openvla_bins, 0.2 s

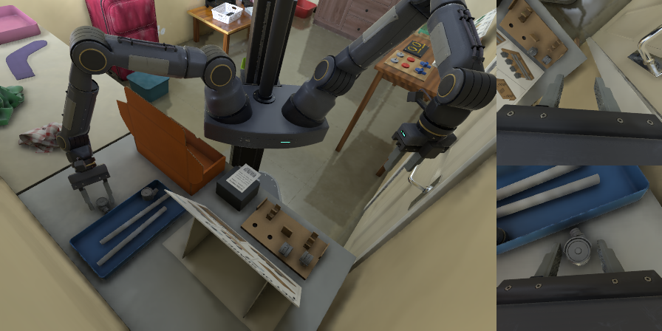R -493 125 919, 27 93 25, -82 36 -44, 54. L 375 1 678, -13 64 76, 99 2 16, 46. Base. Camera 868, 13 -64 -76

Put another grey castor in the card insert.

129 130 130 128 102 87 124 128 128 128 128 128 128 107 128 128 128
